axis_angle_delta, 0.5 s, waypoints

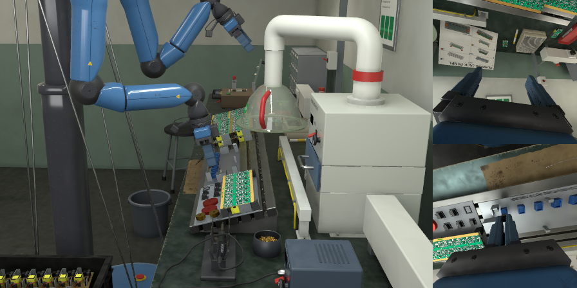R 382 -109 99, 26 0 -97, 1 100 1, 9. L 502 323 428, 64 16 -75, -6 98 16, 94. Base. Camera 452 -1659 608, -3 96 -28, 100 4 0

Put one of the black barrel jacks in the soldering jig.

right position: 0.7 0.0 -2.1; rotation: -0.86 0.46 0.22 0.4; gripper: 0.7
left position: 0.0 0.0 0.0; rotation: -0.75 0.54 -0.39 0.8
base: 0.0 0.0 0.0
